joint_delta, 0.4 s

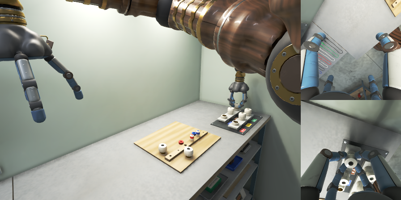R joints 87 90 -105 83 92 -75 -155, 542 -756 76, -1 0 -100, -88 48 1, 41, tips 0 -30 179, 30 0 179, 0 30 179, -30 -1 179. L joints -31 108 78 108 -111 -95 10, 578 453 391, 0 0 -100, 0 -100 0, 195, tips 0 110 179, 110 0 179, 0 -110 179, -110 0 179. Torso joints 319. Base. Camera 95 468 501, 74 -61 -30, -65 -76 -5

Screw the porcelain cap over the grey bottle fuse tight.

R503498502505495501710481t500510496i485500493m500484494r513501493 L500501499500499499500500 B500500500
